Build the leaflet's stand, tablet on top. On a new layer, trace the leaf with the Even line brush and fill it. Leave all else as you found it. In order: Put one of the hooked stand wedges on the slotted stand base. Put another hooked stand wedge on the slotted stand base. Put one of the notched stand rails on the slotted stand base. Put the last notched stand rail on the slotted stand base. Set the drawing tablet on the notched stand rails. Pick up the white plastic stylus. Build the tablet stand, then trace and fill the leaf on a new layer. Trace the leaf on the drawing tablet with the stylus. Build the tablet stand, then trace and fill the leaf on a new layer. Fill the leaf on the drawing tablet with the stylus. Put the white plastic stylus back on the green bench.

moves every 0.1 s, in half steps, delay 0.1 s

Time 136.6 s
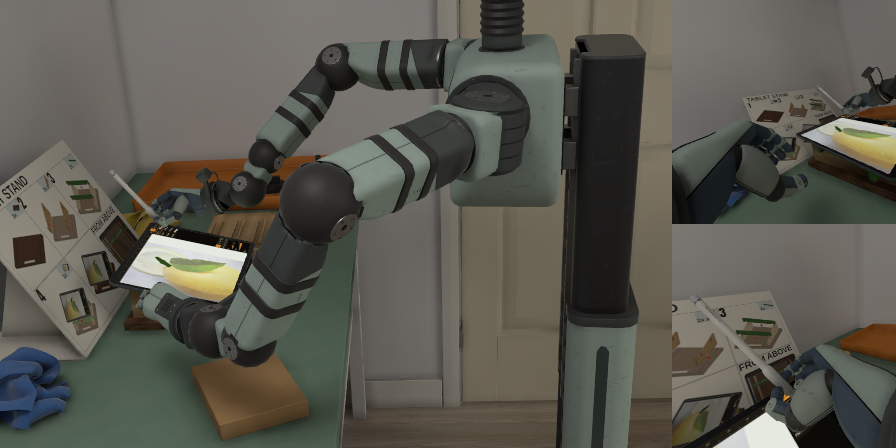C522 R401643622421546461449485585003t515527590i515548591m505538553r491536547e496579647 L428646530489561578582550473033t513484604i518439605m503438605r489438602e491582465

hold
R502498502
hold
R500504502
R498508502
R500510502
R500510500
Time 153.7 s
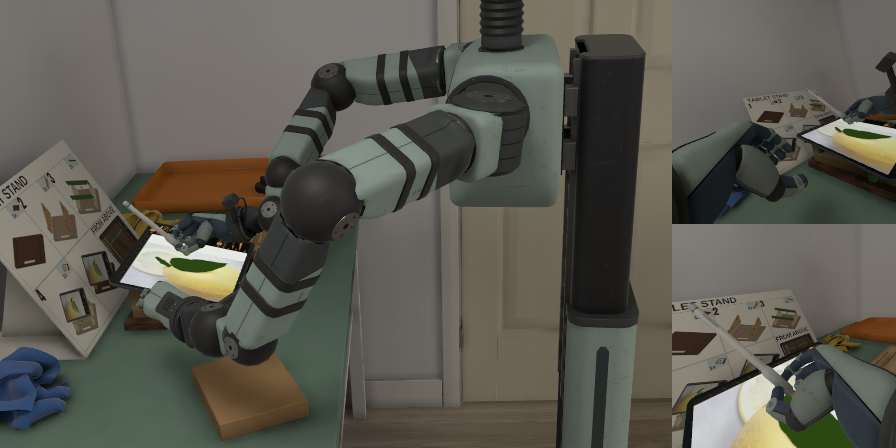C522 R416644590421546461449485585003t515528590i515548591m505538553r491536547e494587639 L429645529489561578582550473033t513484604i518439605m503438605r489438602e491581464

R549478559516484489500 L530456469
R561488577519480484500 L532452467
R566492582523480483500 L532450467
R568496582525478483500 L532452465
R568496582525478481500 L530454465
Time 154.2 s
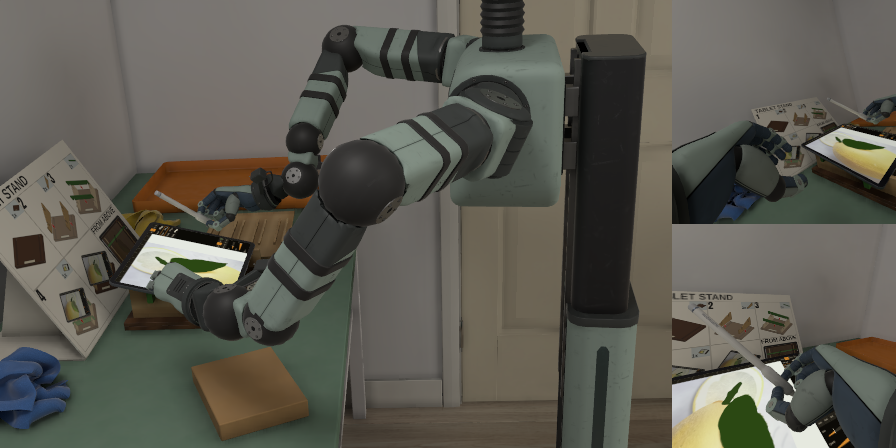C522 R430641607433562459435478573003t515528590i515548591m505538553r491536547e500572654 L436634521488561579582551473033t513484604i518439605m503438605r489438602e502573455

R566496582523480481500 L527460472
R566498584523478481500 L520468479e545494479
R567498586525478481500 L513480491
R567496586525478483500 L506492499
R566496584523478483500
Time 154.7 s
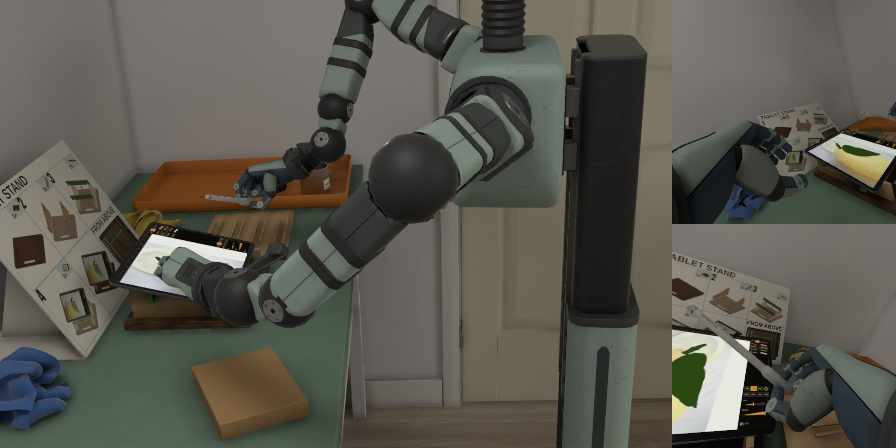C522 R448641629454581464419477554003t515528590i515548591m505538553r491536547e512551663 L441626516488560579582551473033t513484604i518439605m503438605r489438602e515570448

R566498584523478481500
R568498582525480481500
R568498582525480483500
R568498582525478483500
R566498582525478481500
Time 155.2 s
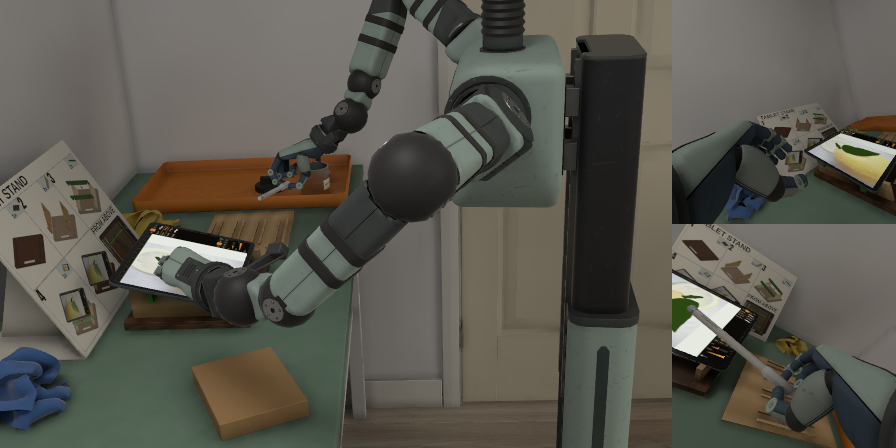C522 R466641650474593475407482533003t515528590i515548591m505538553r491536547e530541672 L441626516488561579582551473033t513484604i518439605m503438605r489438602e515570448

R566498584525478481500
R566500584525480481500
R566508580523480483500
R562520575523480483500
R549548559518484486500
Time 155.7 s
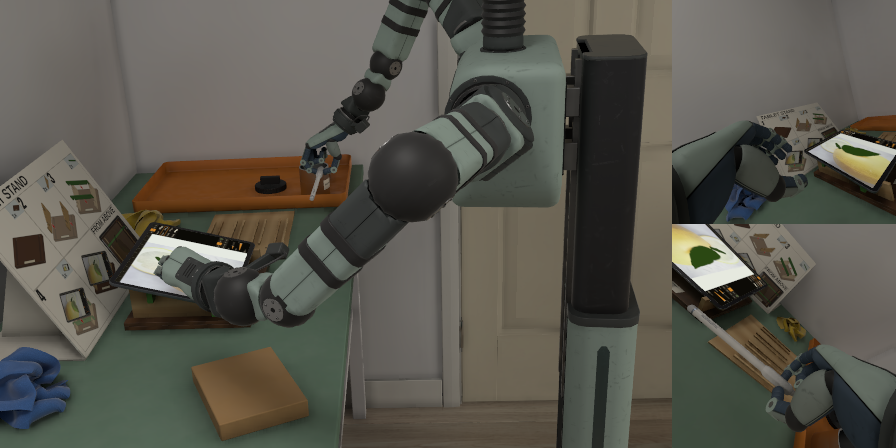C522 R484642672493599493401494512003t515528590i515548591m505538553r491536547e543534674 L441626516488561579582551473033t513484604i518439605m503438605r489438602e515570448

R533578542512490489500
R519596523
R506596509
R502580502
R502558500
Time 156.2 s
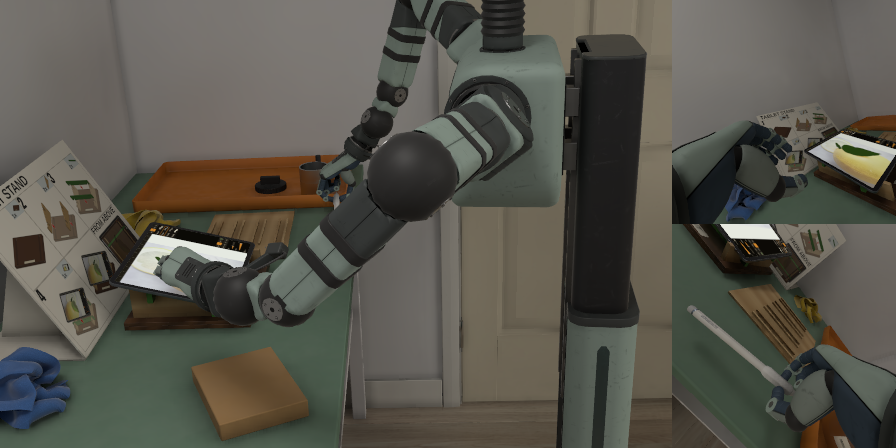C522 R490663680500600500400500505003t515528590i515548591m505538553r491536547e539548682 L441626516488561579582551473033t513484604i518439605m503438605r489438602e515570448

R504540497
R502530500
R502524500
R500520500
R502512500
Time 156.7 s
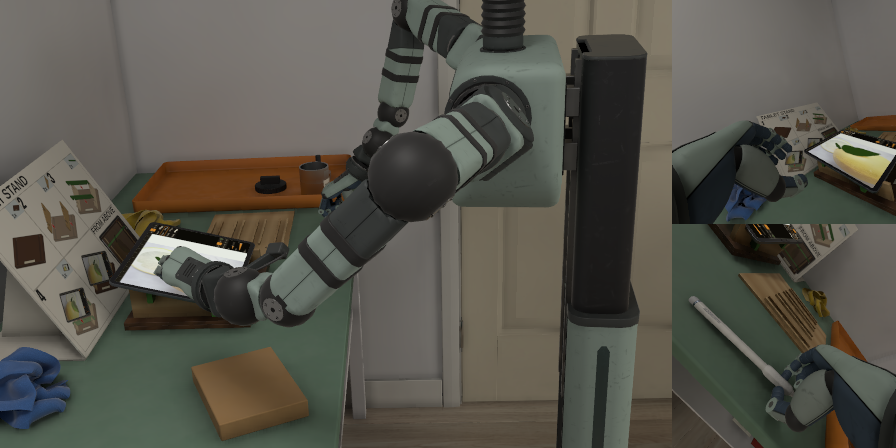C522 R490673680499600500400500505003t515528590i515548591m505538553r491536547e536559685 L441626516488561579582551473033t513484604i518439605m503438605r489438602e515570448

hold
hold
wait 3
R500498498
hold
hold
